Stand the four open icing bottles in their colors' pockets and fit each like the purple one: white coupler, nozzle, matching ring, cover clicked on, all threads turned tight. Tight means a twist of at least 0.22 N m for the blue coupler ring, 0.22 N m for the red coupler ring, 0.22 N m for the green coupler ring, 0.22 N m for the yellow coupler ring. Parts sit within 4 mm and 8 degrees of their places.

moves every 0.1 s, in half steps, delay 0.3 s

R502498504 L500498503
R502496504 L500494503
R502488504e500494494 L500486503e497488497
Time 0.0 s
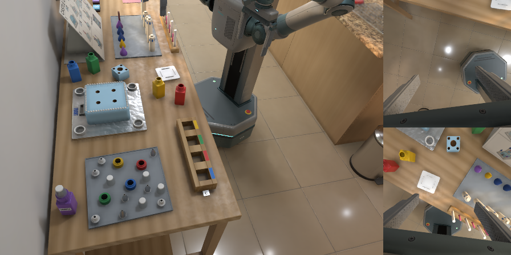C549 R469652554500600500441500581128e497618628 L573663513500600500441500580128e653616534

R500474503e498480496 L502474504e497476497
R500460506e498464496 L502460504e498460496
R500446506e500458492 L502448504e497452497
R502436504e504460484 L500436503e494444500
R500434503e502460483 L500434503e494442500
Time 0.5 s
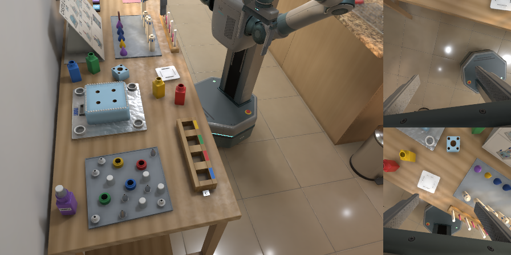C549 R470650554500600500441500581128e497616628 L573662513500600500441500580128e653615534

R500438503e502458486 L500434503e494442500
R502442504e500454492 L500440503e496444499
R502444504e501452493 L500442503e497446497
R502444504e500452494 L500444503e497446497
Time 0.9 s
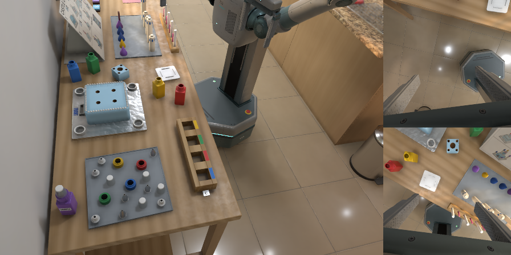C549 R470640554500600500441500581128e497608627 L573652513500600500441500580128e652606534

R500444506e500452494 L500442503e497446497
R502448504e498452496 L500446503e497448497
R500448506e500452494 L502446504e497448497
R502448504e500454494 L502446504e497448497
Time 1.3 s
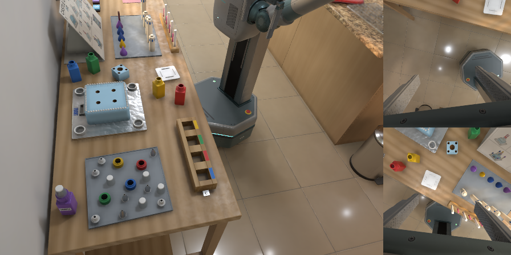C549 R469631554500600500441500581128e498599626 L573642513500600500441500580128e652596534

R502446504e500454494 L502446504e497448497
R502446504e498454493 L500446503e497448497
R500446506e498452493 L500446503e497448497
R499446504e500454492 L500444503e497448497
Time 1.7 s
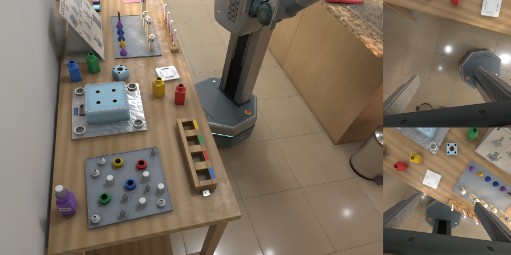C549 R469622554500600500441500581128e498590627 L573633513500600500441500580128e652587534

R500446506e500452492 L500444503e497446497
R502450504e499450499 L502448504e498448496
R502460504e495444506 L502460504e501454493
R502474504e496462504 L500474506e501468493
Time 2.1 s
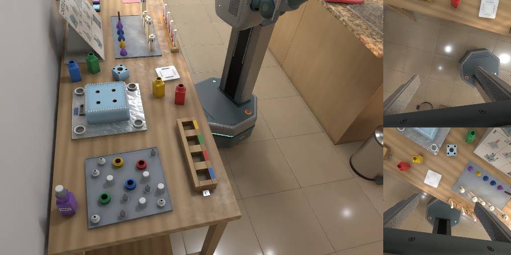C549 R469613554500600500441500581128e497581627 L573624513500600500441500580128e652578534

hold
L500494503
hold
hold
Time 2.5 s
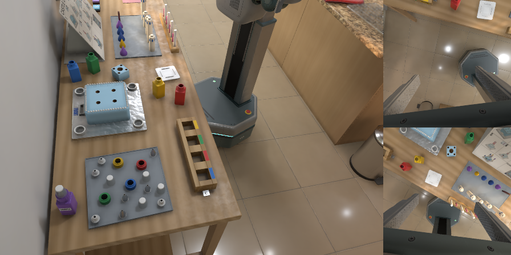C549 R469606554500600500441500581128e497571628 L573617513500600500441500580128e653570534

hold
hold
B501501500
B503505499
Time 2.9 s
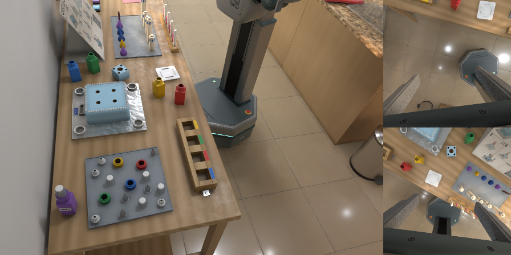C549 R469606554500600500441500581128e497571628 L573617513500600500441500580128e653570534

B506510498
B509517497
B512523497
B515528496
B519533495
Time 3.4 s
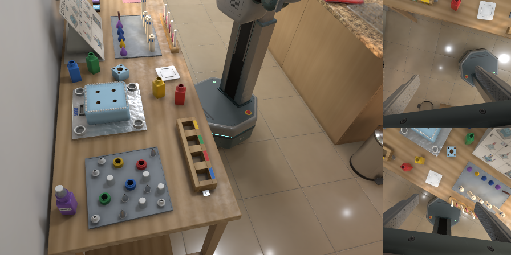C549 R469605553500600500441500581128e497571626 L572616511500600500441500581128e653570531

B522538494
B524543493
B526547492
B528551492
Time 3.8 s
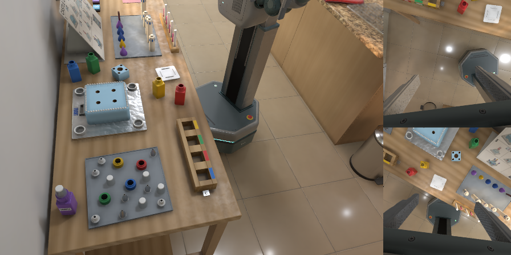C549 R470605541500600500442500581128e499571614 L573617498500600500442500581128e653570517

B530555492
B532558491
B534560490
B535562490
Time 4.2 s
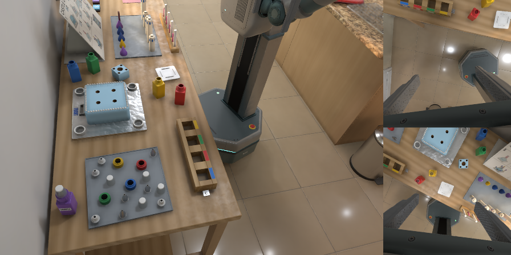C549 R470605518500600500444500583128e501571587 L572617472500600500444500583128e653570486

B536563490
B537564490
B537565490
B536565490
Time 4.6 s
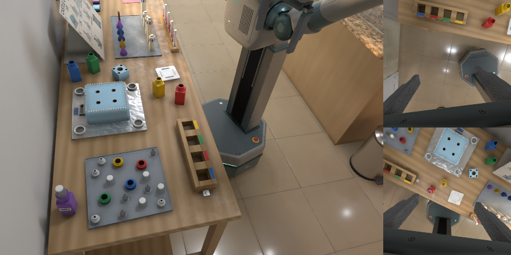C549 R470605495500600500446500584128e502571567 L570617447500600500446500584128e651570463

B536564490
B535563490
B534561490
B533559491
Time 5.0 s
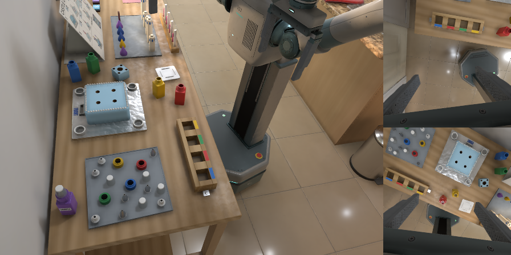C549 R469605467500600500449500586128e503571538 L568617416500600500449500586128e649570429

B532556491
B530553492
B527549492
B525544493
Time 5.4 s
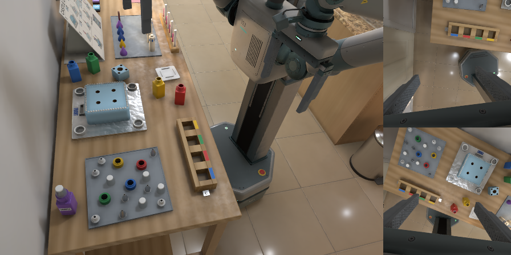C549 R467605441500600500451500587128e503571511 L564617387500600500451500587128e646569398

B522540494
B520535495
B517530495
B514525496
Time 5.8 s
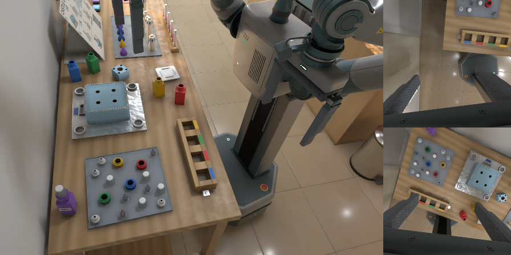C549 R465605417500600500453500588128e503570485 L561617361500600500453500588128e642569368

B510519497
B507513498
B504507499
hold
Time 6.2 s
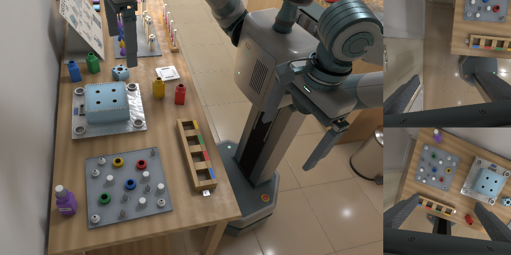C549 R463605406500600500454500589128e502570475 L558617348500600500454500589128e641569357

hold
hold
hold
hold
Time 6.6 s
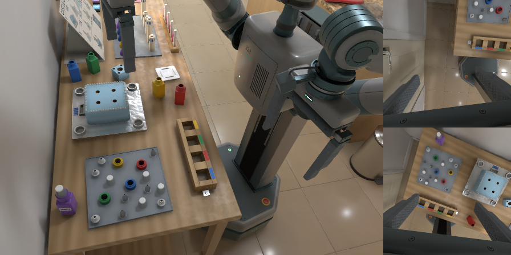C549 R463605403500600500455500589128e502570472 L558617345500600500455500589128e640569352

hold
hold
hold
R488498530500504500497e485494525 L515498492
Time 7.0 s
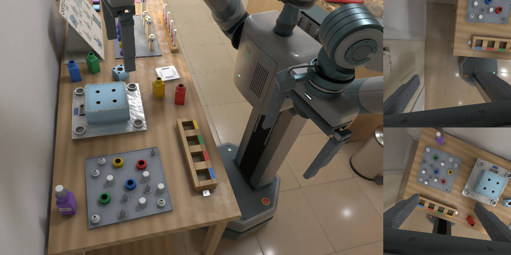C549 R463605403500600500455500589128e502571471 L558617345500600500455500589128e640570352

R477500555500510500500e468484558 L532498475
R460500588499516501495e449474597 L553498454
R451498610497520500489e444476614 L568496441
R443496624497522500500e451478618 L578498433e547544481
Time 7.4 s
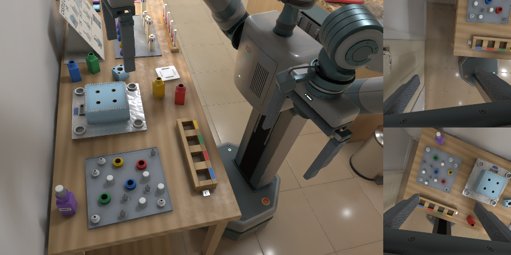C549 R462605403500600500455500589125e502570472 L558617344500600500455500589128e641570352

R440496627500522500495e461482611 L578498433e545528498
R440498627500522500500e469486602 L566498444e537506515
R440500627500522500495e473490597 L551498457e525492523
R439502628500524500500e474496596 L530498476e512488519
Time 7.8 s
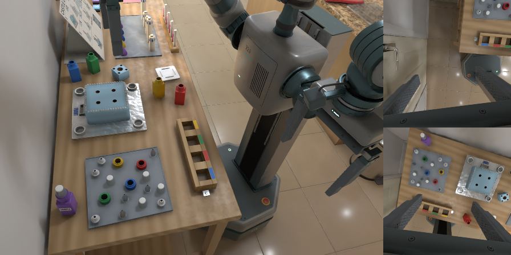C549 R454606419500600500465500594114e494565491 L568617335499600501455499589128e648577349

R439504628500524500495e466508596 L514496491
R439508628500524500500e463514593
R439510626500522500494e467518589 L501498501
R439512626500522500500e476516584
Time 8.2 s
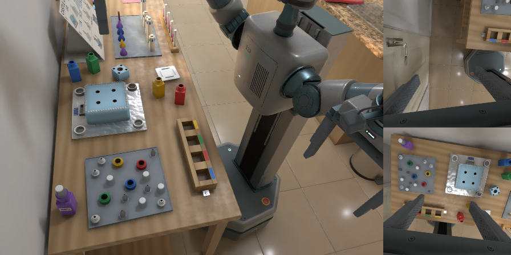C549 R444606440500600499478500597104e489563509 L578617326500600501455499589128e654578351

R441514625500522500495e478518580
R441520625503524500500e471530582
R441524625501524501495
R440532624500524500500
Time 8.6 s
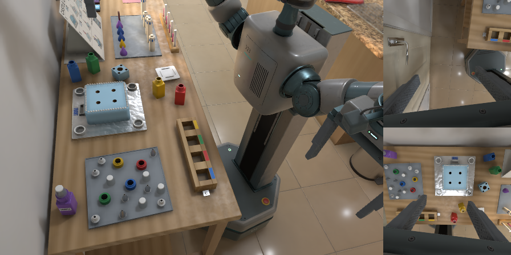C549 R433607461500600499491501600093e484565526 L578617326500600500455500589128e654577352

R441538623500522500495
R444544620500522500500
R445548618501522501494e476548570
R447556614501524501500
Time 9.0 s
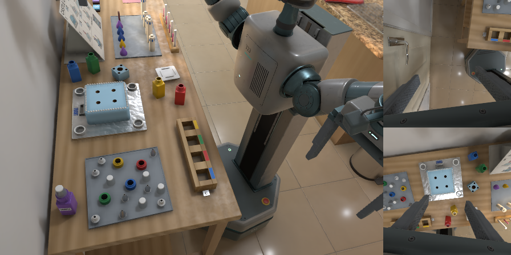C549 R423611482500600499505501600083e480570541 L578617326500600500455500589128e654577352

R446564611501524501500
R449572605500524500500
R453580601500522500500e477562563
R457590594500522500500
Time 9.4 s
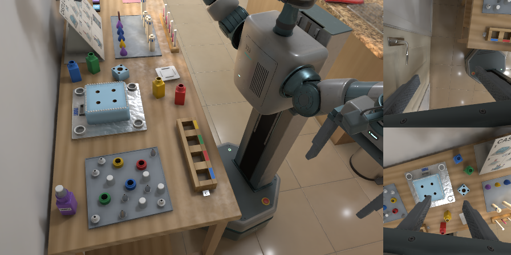C549 R413620502500600500518500598072e476578554 L578617326500600500455500589128e654577352

R460598588500524500500
R463606578501524501500e480572555
R469614566501524501500e479576552
R474622555500522500500e479582549
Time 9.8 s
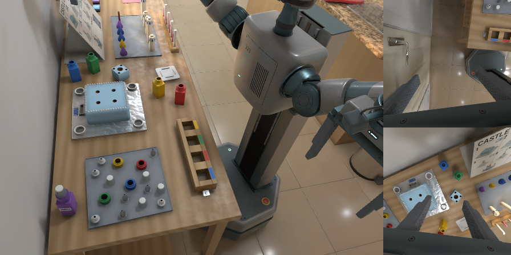C549 R405633519500600499532501595072e473587566 L578617326500600500455500589128e654577352

R479626546500522500500e483582545
R485630537500522500500e486578539
R491632527500524500500e486582536
R495632517500524500500
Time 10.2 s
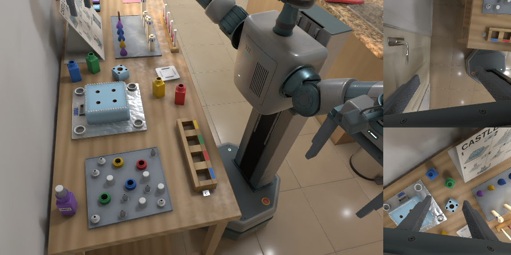C549 R399652531500600500545500590072e470600575 L578617326500600500455500589128e654577352

R499630510499522501500
R500612506499518501500
R501586501499514501500
R503550500
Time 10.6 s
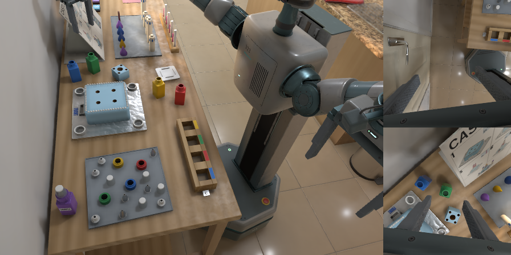C549 R396678536501600500558500582072e467616583 L578617326500600500455500589128e654577352

R503522500500504500500
hold
hold
hold
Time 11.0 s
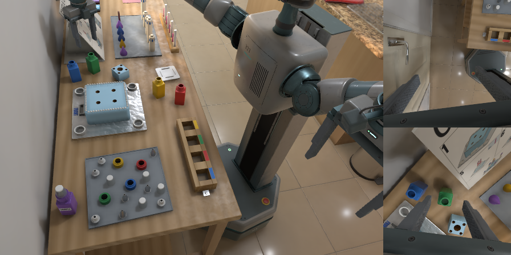C549 R396691537500600500564500577072e467621584 L578617326500600500455500589128e654577352

hold
hold
R503494500 L504498501
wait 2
L504498501
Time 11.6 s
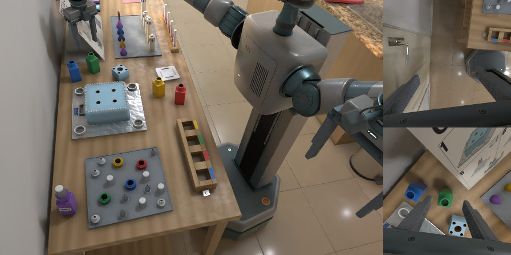C549 R396692537500600500564500577072e467621584 L578617326500600500455500589128e654577352

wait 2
R511518488501502501490
R520540478501504501500e496522502
R520568478500506500500e493534502
R514584485e490544502
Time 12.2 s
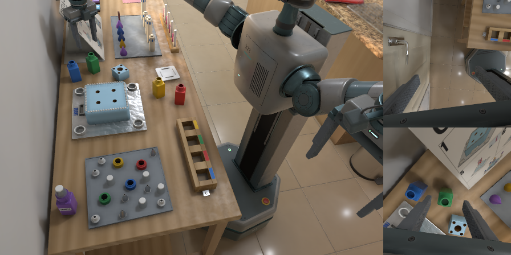C549 R396692537500600500564500577072e467621584 L578617326500600500455500589128e654577352

R506584497e490538499
R503572500e493530499
R501554501e496522499
R503540500e496514496
